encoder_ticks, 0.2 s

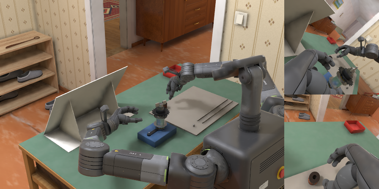R joints 112 41 -115 80 67 -57 93, 676 -282 82, 18 22 -96, 79 -62 1, 38, tips 15 20 124, 24 73 126, 6 73 125, -10 40 66, -22 39 59. L joints 100 41 -113 80 20 41 152, 553 40 148, -42 -89 -15, -91 42 0, 55, tips 15 -12 124, 24 -81 126, 6 -81 125, -10 -40 66, -22 -39 59. Torso joints 223. Base. Camera -465 872 991, 67 -56 -49, -65 -76 0
3323,2517,742,2959,2806,1395,3111,38,15,20,124,24,73,126,6,73,125,-10,40,66,-22,39,59,3181,2509,761,2963,2272,2509,3772,55,15,-12,124,24,-81,126,6,-81,125,-10,-40,66,-22,-39,59,223,0,0,2048

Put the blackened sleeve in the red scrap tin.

3311,2474,731,2945,2799,1398,3150,38,15,20,124,24,73,126,7,73,126,-10,40,66,-21,40,59,3181,2508,761,2962,2272,2510,3773,54,15,-12,124,24,-82,126,6,-82,125,-10,-40,66,-21,-39,59,224,0,0,2048
